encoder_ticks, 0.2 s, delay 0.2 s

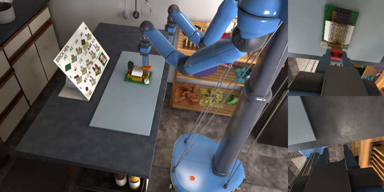R joints 41 9 104 0 -113 -41, 383 -480 1000, 0 -1 -100, 0 -100 1, 41. L joints -40 35 73 0 -108 38, 499 -141 1047, 0 0 -100, -5 -100 0, 30. Torso joints 820. Base. Camera 310 1002 1910, 12 -70 -71, -98 -19 2
2514,2154,3229,2044,762,1579,41,1588,2445,2878,2049,819,2476,30,820,0,0,2048

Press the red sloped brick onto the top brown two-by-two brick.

2515,2154,3230,2044,762,1579,41,1588,2447,2877,2049,818,2476,41,820,0,0,2048
